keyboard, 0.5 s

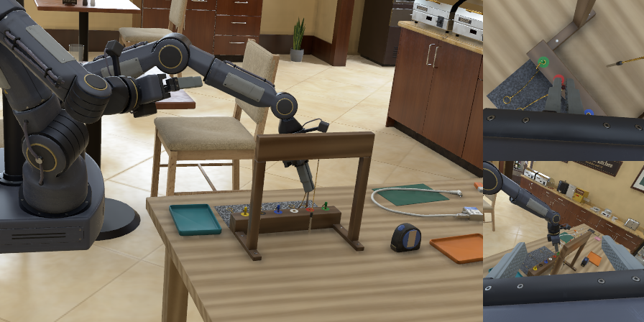R -104 357 1365, 62 7 78, 72 -43 -54, 110. L 235 676 1694, 38 91 -18, -43 0 -90, 6. Camera 789, 3 34 94, 100 -9 0

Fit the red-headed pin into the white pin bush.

L> a28 f7 s10 x6
